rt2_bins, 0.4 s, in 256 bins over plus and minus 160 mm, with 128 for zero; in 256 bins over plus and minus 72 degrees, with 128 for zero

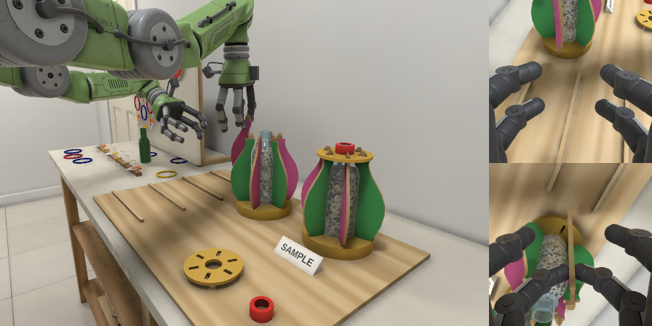R 588 -59 952, 5 0 -100, 95 31 4, 59, tips 18 -37 146, 18 38 147, -18 9 143, -18 -7 142. L 566 95 917, 3 -87 -50, -100 -3 0, 49, tips 18 33 146, 18 -32 146, -18 -32 146, -18 32 146. Base. Camera 35 -583 1066, 71 65 -27, 67 -74 1

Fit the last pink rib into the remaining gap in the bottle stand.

0 131 109 124 128 127 83 135 128 128 128 128 128 128 128 128 128 128 128 128 128 128 128 128 128 128 155 128 128 128 128 128 128 128 128 128 128 128 128 128 128 128
